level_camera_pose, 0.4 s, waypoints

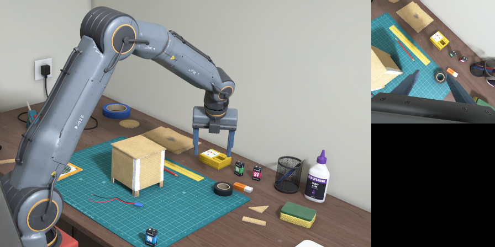R 148 794 1666, 5 93 37, 100 -3 -6, 90. Camera 937, 3 39 92, 100 -8 0
R537699666505593537600497494090

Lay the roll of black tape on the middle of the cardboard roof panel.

R549721666519589541592499460090
